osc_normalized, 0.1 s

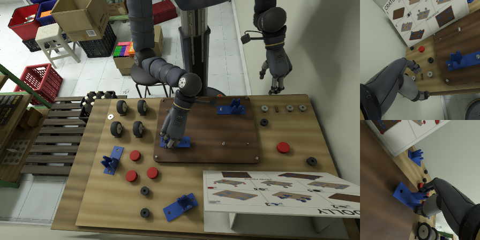R 503 -279 930, -12 -43 -89, 93 -35 4, 34, tips 12 21 126, 22 69 127, 4 71 128, -9 33 67, -19 34 61. L 408 139 973, -2 1 -100, -100 -2 2, 63, tips 15 -8 124, 21 -85 125, 4 -86 125, -9 -33 67, -20 -34 61. Camera 801 -253 1548, -51 4 -86, 25 96 -11

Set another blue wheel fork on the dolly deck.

[0.001, -0.001, -0.017, 0.000, 0.000, 0.000, 0.60, 0.000, 0.000, 0.000, 0.000, 0.000, 0.000, 0.000, 0.000, 0.000, 0.000, 0.000, 0.000, 0.000, 0.000, 0.000, 0.000, 0.000, 0.000, 0.000, 0.000, 0.000, -0.31, 0.000, 0.000, 0.000, 0.000, 0.000, 0.000, 0.000, 0.000, 0.000, 0.000, 0.000, 0.000, 0.000, 0.000, 0.000]
